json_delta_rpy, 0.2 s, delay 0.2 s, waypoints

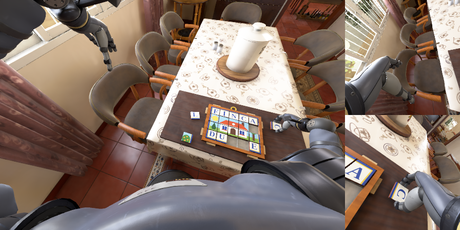R 314 -684 38, 0 0 -100, 84 -54 0, 51, tips 15 13 124, 24 79 126, 6 79 126, -9 40 59, -21 39 53. L 539 130 420, 0 0 -100, -100 0 0, 96, tips 15 12 123, 21 -106 124, 4 -106 125, -13 -107 122, -28 -104 102. Base. Camera 119 -13 653, 53 -9 -84, -18 -98 0

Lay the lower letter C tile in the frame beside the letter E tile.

{"right": {"position": {"x": -6.3, "y": 21.5, "z": 20.0}, "rotation": {"roll": 0.6, "pitch": 0.4, "yaw": 12.1}, "grip": 0.39, "thumb": {"thumb_x": 0.7, "thumb_y": 10.3, "thumb_z": -0.9}, "index": {"index_x": -0.9, "index_y": -4.1, "index_z": 0.0}, "middle": {"middle_x": -0.1, "middle_y": -5.9, "middle_z": -1.0}, "ring": {"ring_x": -0.1, "ring_y": 0.9, "ring_z": -1.7}, "little": {"little_x": 0.2, "little_y": 0.8, "little_z": -0.9}}, "left": {"position": {"x": 0.2, "y": 0.1, "z": 0.6}}}
